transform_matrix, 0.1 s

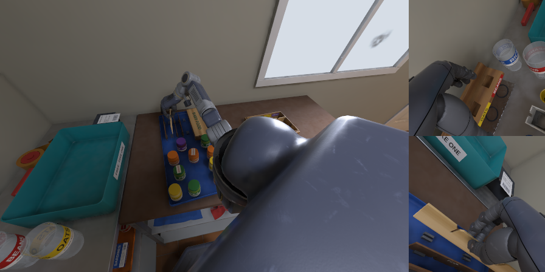R 589 -486 138, 16 -9 -98, 69 72 5, 0, tips 15 41 124, 24 54 125, 6 54 125, -10 40 60, -21 40 55. L 429 355 346, 0 0 -100, -99 -15 0, 96, tips 15 12 123, 21 -106 124, 4 -106 125, -13 -107 122, -28 -104 102. Base. Head -56 47. Camera 78 -66 661, 38 -56 -73, -83 -56 0
right matrix: -0.701 0.695 0.162 0.589 0.691 0.717 -0.088 -0.486 -0.178 0.051 -0.983 0.138; gripper: 0.000; thumb: 0.015 0.041 0.124; index: 0.024 0.054 0.125; middle: 0.006 0.054 0.125; ring: -0.010 0.040 0.060; little: -0.021 0.040 0.055
left matrix: 0.146 -0.989 -0.001 0.429 -0.989 -0.146 0.000 0.355 0.000 0.001 -1.000 0.346; gripper: 0.096; thumb: 0.015 0.012 0.123; index: 0.021 -0.106 0.124; middle: 0.004 -0.106 0.125; ring: -0.013 -0.107 0.122; little: -0.028 -0.104 0.102
base: 0.000 0.000 0.000
head: -0.975 0.824

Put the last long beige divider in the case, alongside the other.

right matrix: -0.599 0.786 0.152 0.554 0.781 0.616 -0.107 -0.508 -0.178 0.054 -0.983 0.150; thumb: 0.017 0.059 0.116; index: 0.022 0.045 0.122; middle: 0.005 0.046 0.121; ring: -0.010 0.041 0.058; little: -0.021 0.040 0.053
left matrix: 0.146 -0.989 -0.001 0.429 -0.989 -0.146 -0.001 0.355 0.001 0.001 -1.000 0.346
